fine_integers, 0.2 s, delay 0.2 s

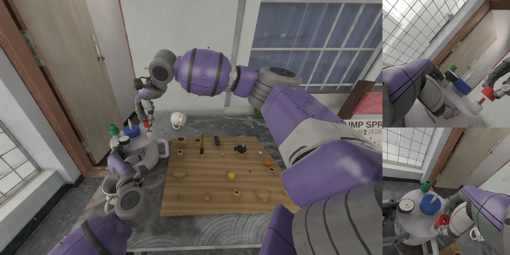R 607 -284 213, 2 4 -100, 100 0 2, 23, tips 15 27 124, 24 65 126, 6 66 125, -10 43 56. L 594 -201 133, 60 -79 -13, -79 -57 -20, 42, tips 15 -8 124, 15 -85 125, 6 -44 74, -10 -40 66. Base. Head -48 31. Camera 182 -67 444, 58 -64 -51, -74 -67 0
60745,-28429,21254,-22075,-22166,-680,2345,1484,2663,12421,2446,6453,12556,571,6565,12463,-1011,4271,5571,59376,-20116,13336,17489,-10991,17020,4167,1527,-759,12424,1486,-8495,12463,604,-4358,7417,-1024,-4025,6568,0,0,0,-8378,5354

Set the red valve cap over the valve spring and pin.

60941,-28574,21067,-22028,-22122,-1010,846,1627,4296,11971,2301,5680,12335,557,5895,12190,-1008,4233,5604,59354,-20131,13297,17497,-10978,17013,4121,1567,-860,12424,1503,-8470,12538,605,-4360,7428,-1023,-4025,6578,2,-7,-1,-8365,5355
